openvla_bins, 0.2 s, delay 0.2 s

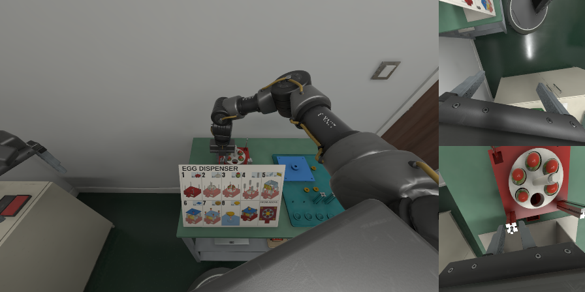R 13 66 795, 0 68 73, 100 1 0, 30. L -403 94 342, 0 69 73, -39 67 -63, 110. Base. Camera 774, 0 -69 -73

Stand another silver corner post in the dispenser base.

129 122 121 128 128 128 69 128 128 128 128 128 128 255 128 128 128
